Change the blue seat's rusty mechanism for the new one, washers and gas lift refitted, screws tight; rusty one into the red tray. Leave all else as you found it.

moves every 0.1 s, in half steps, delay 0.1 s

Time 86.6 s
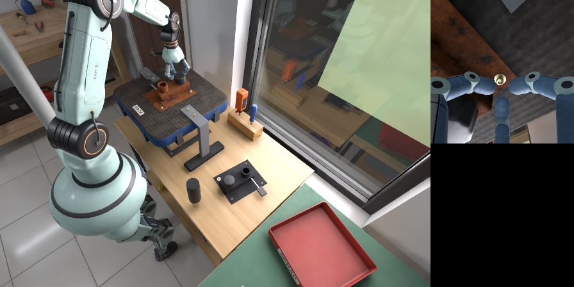C552 R452661476501600499550500587019t500482632i515509633m485509633e422554408

hold
R503512497
R507522494
R505524495
R501520498
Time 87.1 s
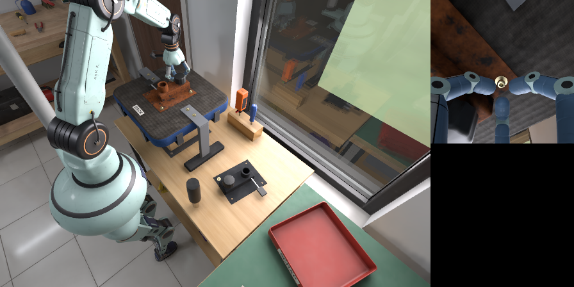C552 R453663475501600500550500587019t500482632i515509633m485509633e423554409

R500520500
R500518500
R500512500
hold
hold
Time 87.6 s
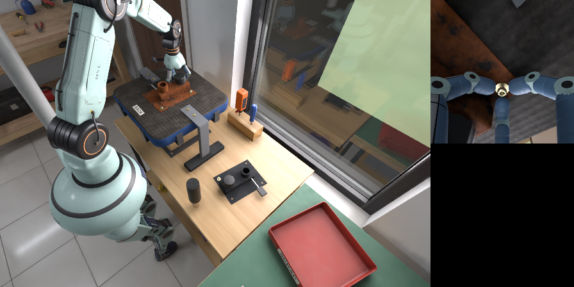C552 R453667475501600500550500587019t500483632i515508632m485509632e424555410

Rt500505501i496498501m504498501
hold
Rm504498501
Rt500504500i496498500m499500500
Rt500501499i498499499m501499499
Rt500502498i496497497m504497497
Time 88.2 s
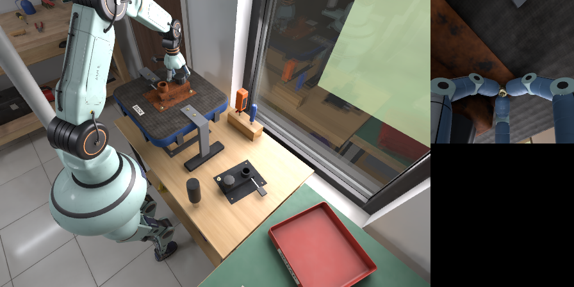C552 R453667475501600500550500587011t500487633i512507633m488507633e424555410

Ri495497496m506496496
Rt500503498m505497497
Ri495497497
hold
hold
R499496498
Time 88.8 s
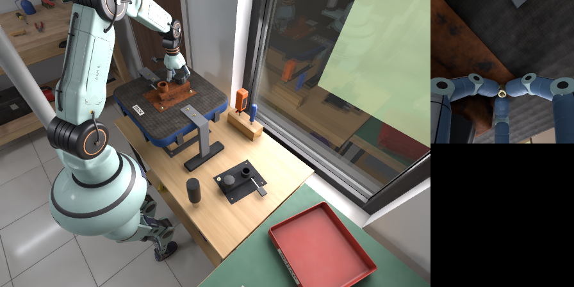C552 R453667475501600500550500587011t500487632i512507632m488507632e424555410

R500488500
R500478500
R500472500
R499454498m505498497
R497434497500498500500
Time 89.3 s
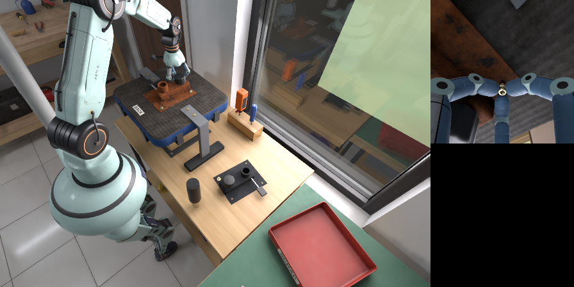C552 R453663475501600500550500587011t500487632i512507632m488507632e423554408

R485418485500492500500
R479412469498488501500
R494434441498484501500
R519466420501482502500
R539496408499482502500
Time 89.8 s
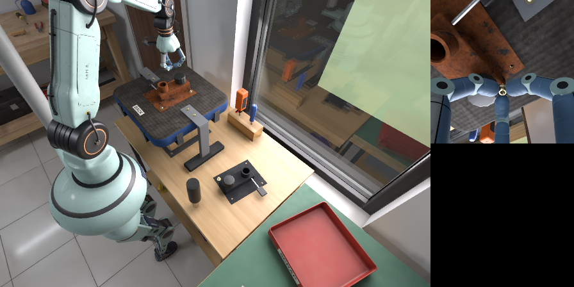C552 R450644468501600500542500591011t500487632i512507632m488507632e418545396

R549514407498484501500
R551522409498484501500
R551522407498484501500
R552522404499486498500
R551520407499486498500
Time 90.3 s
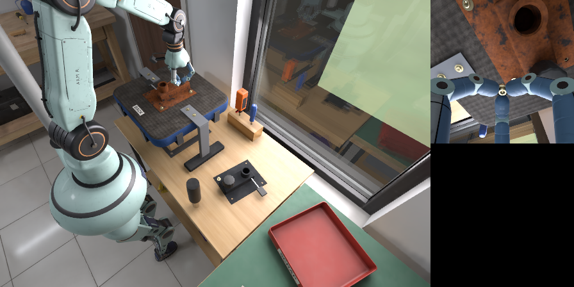C552 R462646443500600500527500596011t500487632i512507632m488507632e418540383

R551522407498484501500
R553522406498484501500
R553522406498486499500
R552522404499486498500
R551524407499484498500
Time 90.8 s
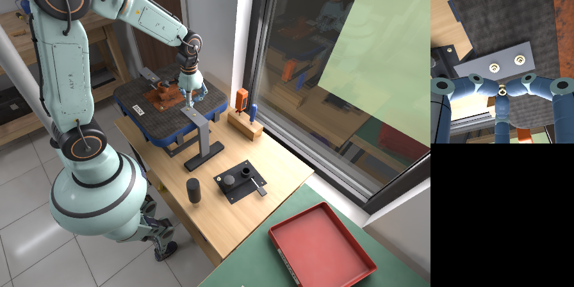C552 R476652417500600500513500599011t500487632i512507632m488507632e420538375

R551528407498484499500
R552536413498484499500
R551546417498484501500
R547556422498484501500
R546566427499484498500
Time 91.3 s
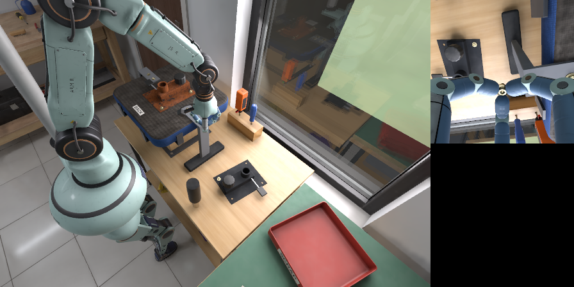C552 R490661392500600501498499600011t500487632i512507632m488507632e429541371

R545574431499484498500
R542578436499486498500
R543580438498486499500
R543580438498484499500
R541580439499484498500
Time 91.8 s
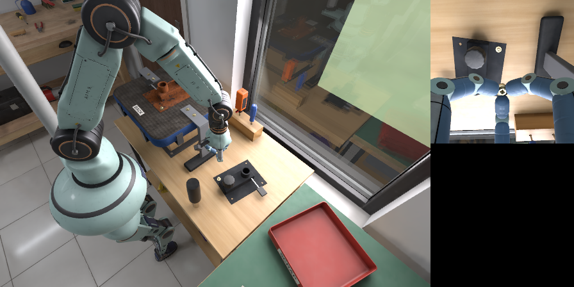C552 R501681373500600500484500599011t500487632i512507632m488507632e448550368

R541580439499484498500
R543582438499484498500
R543582438499486498500
R537578446499488498500
R530572458499490498500
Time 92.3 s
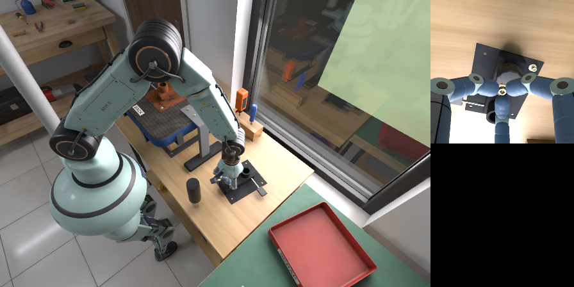C552 R512702356500600500469499595011t500487632i512507632m488507632e468566360

R516564477499494498500
R506554492
R502532499
R500512500
hold
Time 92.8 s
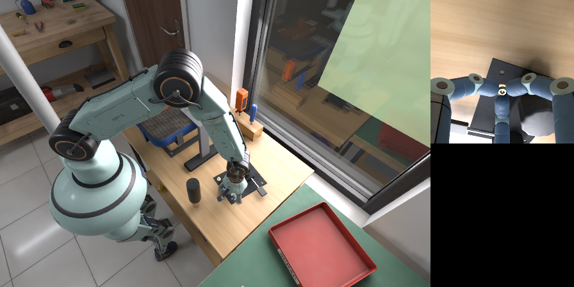C552 R517717350500600500464500593011t500487632i512507632m488507632e477578356

hold
hold
R500514500
R500528500
R500530500
